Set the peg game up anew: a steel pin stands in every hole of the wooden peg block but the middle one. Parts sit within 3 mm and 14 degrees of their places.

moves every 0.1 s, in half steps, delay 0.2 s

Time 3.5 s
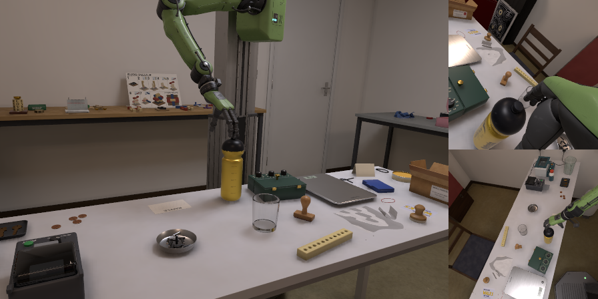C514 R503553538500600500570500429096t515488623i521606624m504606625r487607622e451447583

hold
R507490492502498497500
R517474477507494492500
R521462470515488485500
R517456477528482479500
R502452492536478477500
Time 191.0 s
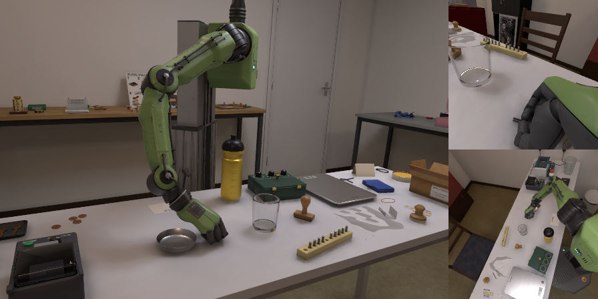C514 R500614464528589536578501437000t518537606i519554607m506544569r490540561e455514499

R499488502504496500500m500500497r500501498
R504480497503492499500m500500497
R513476493497486496500t500502499i500498499m500500499r500501500
R527476485489478491500m500500501r500500501
R542476478476470486500m500500502
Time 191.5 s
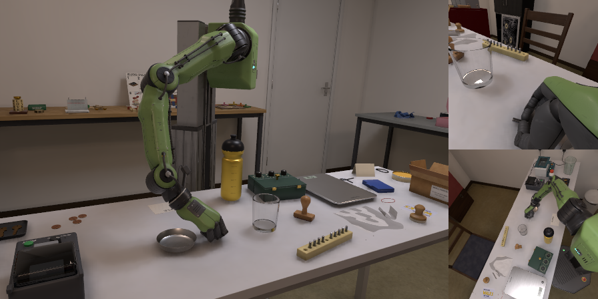C514 R500612464527588539580502440000t518537606i519554608m506544566r490541558e456512498

R551474471466464483500r500500502
R554472468461462483500
R555468471461462483500
R553466475460462482500
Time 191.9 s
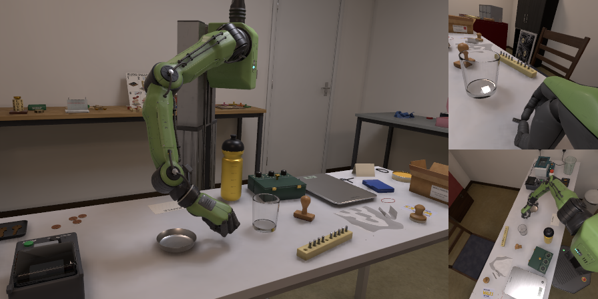C514 R508607459528591530590486459000t518537606i519554608m506544567r490541559e459511495

R552464476460462482500i500497499
R551464478459462484500t501503499r500500499
R551462478457464483500i501496498m500500499r500500498
R550458480458464481500t501504499
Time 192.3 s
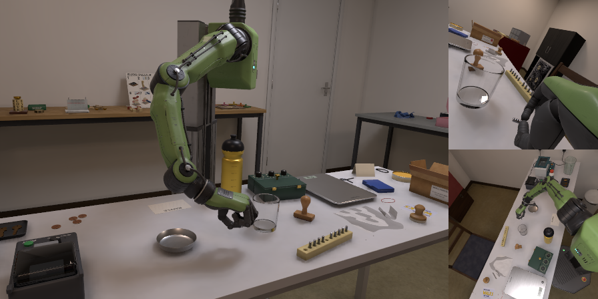C514 R519600452534593511594467493000t518537606i519554608m506544567r490542560e464511491

R548456483458464481500m500501498r500501498
R547456485458464481500t500504498
R546454487457466483500
R546452487457466483500
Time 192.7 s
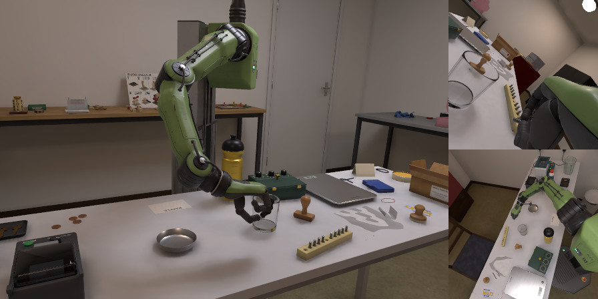C514 R531591447546589492586458530000t518537606i519554608m506544566r490542558e468509488

R545450489457466483500
R545448489456466480500
R544448490456468480500
R544446490455468482500
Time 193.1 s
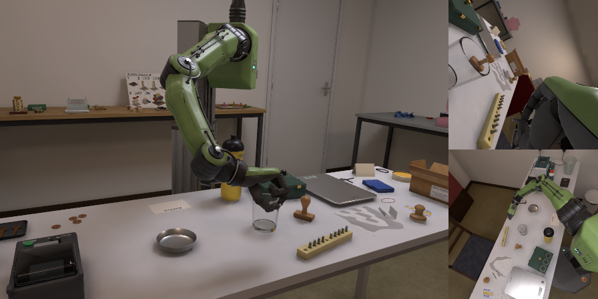C514 R541580444560577479568464563000t518537606i519554608m506545565r490543558e472505485

R542446491457468483500
R541446493457468483500t500502499i500497498
R536452497460472485500t500503499m500499501r500500501
R527462497470478488500t500502499m500499502r500499501
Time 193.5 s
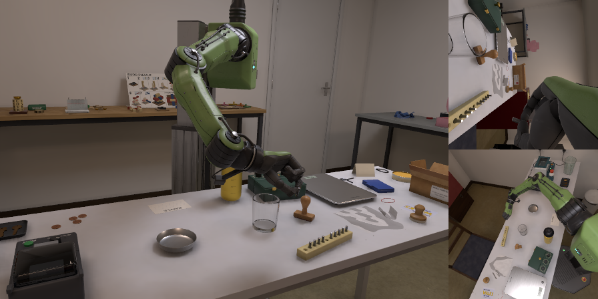C514 R551568441576559473546481587000t518537606i519554608m506545565r490543558e476500481

R517476498482488492500r500499502
R507490499m500500502
hold
R499500502500500500500
